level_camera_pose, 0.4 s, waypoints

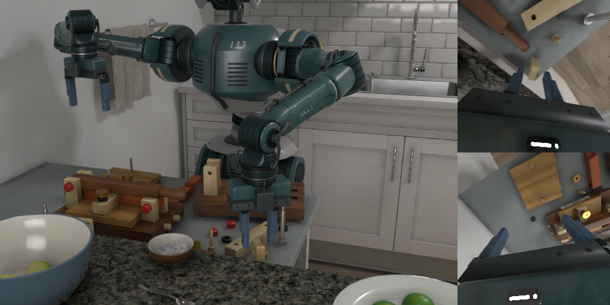R -371 292 1314, 1 100 1, 86 0 -52, 110. L 53 460 870, 0 100 0, 97 0 22, 39. Base. Camera 543, 0 31 95, 100 1 0
R407573578501600501586500448110 L513615468500600500597500522039 B500500500

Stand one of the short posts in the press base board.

R407573578500600500586500448110 L513619468501600500598499522039
